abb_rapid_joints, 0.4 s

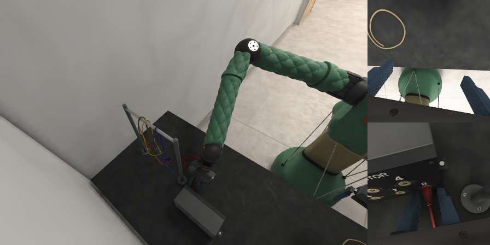R joints -59 133 38 90 88 -27 36, 972 -413 35, 63 12 -77, 19 -98 -1, 29. L joints 100 35 -83 116 103 -97 82, 641 41 183, 0 0 -100, 0 -100 0, 110. Torso joints 488. Base. Camera 1134 -226 849, -37 -50 -79, -76 65 -5
T_ROB_R: MoveAbsJ [-58.9,132.8,38.4,90.4,87.7,-27.3,36.3], vmax, fine, tool0;
T_ROB_R: g_MoveTo 28.6;
T_ROB_L: MoveAbsJ [100.3,35.5,-83.4,116.1,102.7,-97.5,81.9], vmax, fine, tool0;
T_ROB_L: g_MoveTo 110.0;
Set_torso [487.6];
Set_base [0.0,0.0,0.0];

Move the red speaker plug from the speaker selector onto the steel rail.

T_ROB_R: MoveAbsJ [-59.5,133.3,38.5,89.7,87.8,-26.9,36.3], vmax, fine, tool0;
Set_base [-0.1,0.0,0.0];
